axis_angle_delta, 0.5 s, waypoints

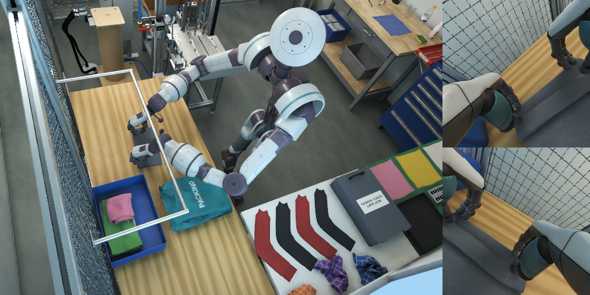R 687 -233 52, -1 1 -100, 100 -8 -2, 15, tips 21 40 153, 30 76 155, 6 76 155. L 726 -42 48, -2 0 -100, -95 30 2, 13, tips 21 -41 153, 30 -75 155, 6 -74 155. Base. Camera 949 876 1669, -36 -44 -82, -90 39 19

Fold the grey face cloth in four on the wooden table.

right position: 0.2 0.0 -0.5; rotation: -0.08 0.95 0.31 1.9; gripper: 1.6; thumb: 0.0 -0.1 0.0; index: 0.0 0.0 0.0; middle: 0.0 -0.1 0.0
left position: 0.1 0.0 -0.4; rotation: 0.16 0.99 -0.03 1.8; gripper: 1.3; thumb: 0.0 0.0 0.0; index: 0.0 0.0 0.0; middle: 0.0 0.0 0.0
base: 0.0 0.0 0.0
